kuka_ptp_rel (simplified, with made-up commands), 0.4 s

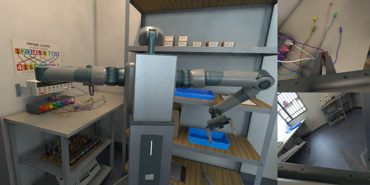R joints 69 111 -134 136 -84 93 -101, -118 -428 820, -89 31 -33, 45 66 -60, 128. L joints 75 90 -72 136 -113 76 -121, 485 468 926, 49 8 -87, 18 -98 1, 11. Torso joints 621. Base. Camera -889 128 1235, 98 -7 -20, -6 -100 4

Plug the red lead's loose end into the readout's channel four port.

L: PTP_REL {A1 1.03, A2 5.60, A3 3.20, A4 0.12, A5 2.12, A6 6.84, A7 9.37}
L: GRIP(0.0)
